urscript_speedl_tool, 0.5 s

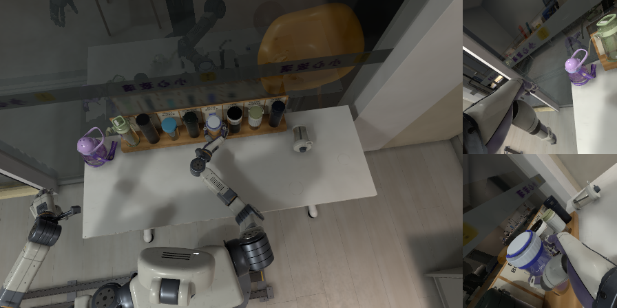R -84 1285 638, -18 8 98, 98 1 18, 61, tips 14 10 124, 21 85 125, 4 86 125, -12 86 121, -27 82 109. L -654 1127 229, -17 97 15, 55 22 -81, 96, tips 15 12 123, 21 -106 124, 4 -106 125, -13 -107 122, -28 -104 102. Base. Camera 2177, 0 93 36, 100 0 0

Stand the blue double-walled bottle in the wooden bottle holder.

speedl(in_tool([-0.028, 0.002, 0.053, 0.00, -0.39, 0.02]), a=5) # right
rq_move(133) # right
set_thumb([0.003, 0.000, 0.000]) # right
set_index([0.000, 0.000, 0.000]) # right
set_middle([0.000, 0.000, 0.000]) # right
set_ring([0.000, 0.000, 0.000]) # right
set_little([0.000, 0.000, 0.000]) # right
speedl(in_tool([0.000, 0.000, 0.000, 0.00, 0.00, 0.00]), a=5) # left
rq_move(0) # left
set_thumb([0.000, 0.000, 0.000]) # left
set_index([0.000, 0.000, 0.000]) # left
set_middle([0.000, 0.000, 0.000]) # left
set_ring([0.000, 0.000, 0.000]) # left
set_little([0.000, 0.000, 0.000]) # left
set_base([0.000, 0.000, 0.000])
